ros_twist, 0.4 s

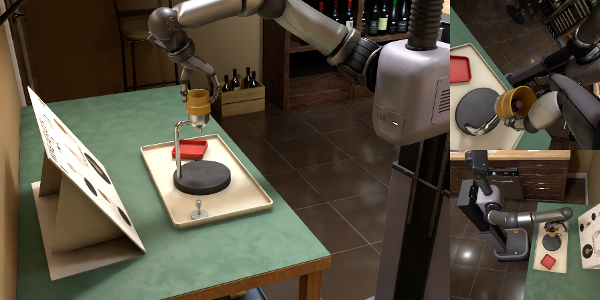R 482 -277 235, 14 -1 -99, -99 8 -14, 51, tips 13 9 104, 19 72 105, 4 72 105, -11 65 102. Base. Camera 978 755 666, -43 -78 -45, -87 49 -3

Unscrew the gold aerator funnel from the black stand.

twist: {linear: {x: -0.001, y: 0.002, z: 0.002}, angular: {x: 0.00, y: 0.00, z: -0.46}}
gripper: {position: 0.053}
thumb: {thumb_x: -0.002, thumb_y: -0.107, thumb_z: 0.034}
index: {index_x: 0.004, index_y: 0.071, index_z: 0.012}
middle: {middle_x: -0.002, middle_y: 0.043, middle_z: 0.008}
ring: {ring_x: 0.000, ring_y: 0.016, ring_z: 0.002}
cmd_vel: {linear: {x: 0.000, y: 0.000}, angular: {z: 0.000}}
